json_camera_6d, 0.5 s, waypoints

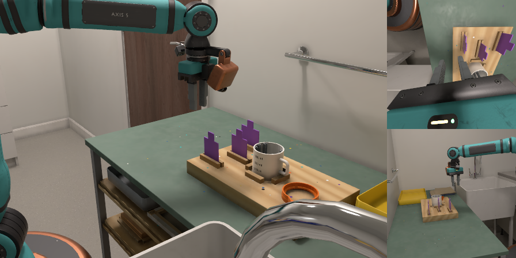R 13 -70 1068, 0 93 37, 65 -28 71, 31. Base. Camera 574, -1 -93 -37
{"arm": {"position": [0.013, -0.070, 1.068], "rotation": [-0.764, -0.238, 0.600, 0.646, -0.280, 0.710], "gripper": 0.031}, "base": [0.000, 0.000, 0.000]}

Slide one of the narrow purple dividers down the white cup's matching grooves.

{"arm": {"position": [0.053, -0.028, 1.122], "rotation": [-0.598, -0.292, 0.747, 0.802, -0.223, 0.554], "gripper": 0.022}, "base": [0.000, 0.000, 0.000]}
